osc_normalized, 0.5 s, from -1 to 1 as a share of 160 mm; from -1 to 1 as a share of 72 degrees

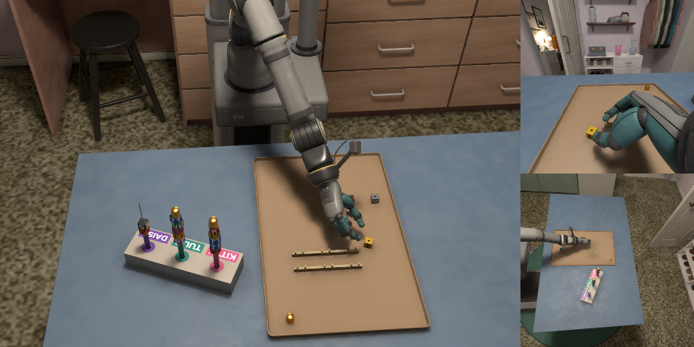R 597 181 885, 27 65 -71, 92 -39 0, 13, tips 13 22 104, 12 58 105, 5 36 62. Base. Camera 1371 -81 1852, -70 5 -71, 8 100 0

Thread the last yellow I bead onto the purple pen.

[0.031, 0.088, -0.078, 0.000, 0.000, 0.000, 0.69, 0.000, 0.000, 0.000, 0.000, 0.000, 0.000, 0.000, 0.000, 0.000, 0.000, 0.000, 0.000]
